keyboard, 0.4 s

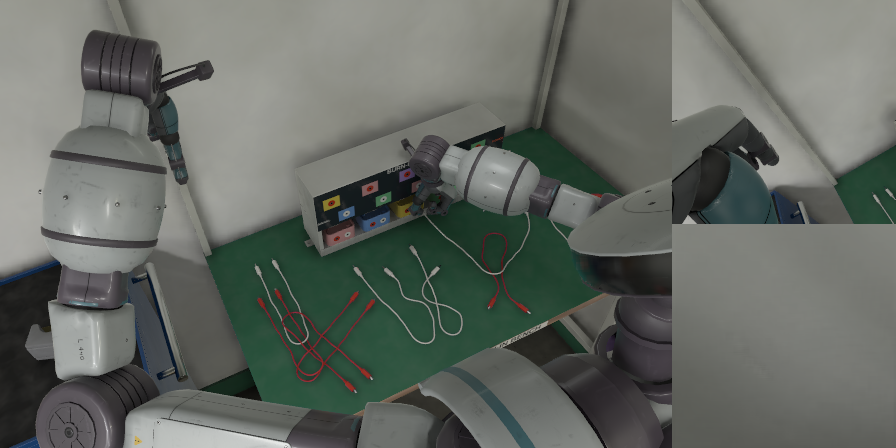R 153 1146 1093, -41 91 -8, 83 41 38, 7, tips 24 38 133, 26 78 135, 9 55 92. L -327 585 743, 0 100 0, 43 0 -90, 84, tips 22 14 152, 22 -126 154, 8 -55 93. Base. Camera 1190, -6 73 68, 100 8 0

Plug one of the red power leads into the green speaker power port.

R> d4 r4 s3
